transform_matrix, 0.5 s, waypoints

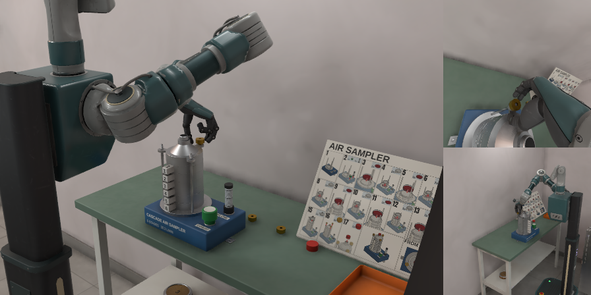R 482 -45 258, 1 1 -100, 83 -56 0, 38, tips 15 21 124, 24 73 125, 7 74 125, -10 40 66, -22 39 59. Base. Camera -692 -896 772, 78 51 -35, 55 -84 -1
matrix: 0.558 0.830 0.006 0.482 0.830 -0.558 0.005 -0.045 0.008 0.002 -1.000 0.258; gripper: 0.038; thumb: 0.015 0.021 0.124; index: 0.024 0.073 0.125; middle: 0.007 0.074 0.125; ring: -0.010 0.040 0.066; little: -0.022 0.039 0.059
base: 0.000 0.000 0.000

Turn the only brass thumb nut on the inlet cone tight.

matrix: 0.486 0.874 0.003 0.483 0.874 -0.486 0.008 -0.044 0.008 -0.001 -1.000 0.259; gripper: 0.004; thumb: 0.018 0.056 0.113; index: 0.022 0.054 0.120; middle: 0.006 0.054 0.119; ring: -0.010 0.040 0.063; little: -0.021 0.040 0.057
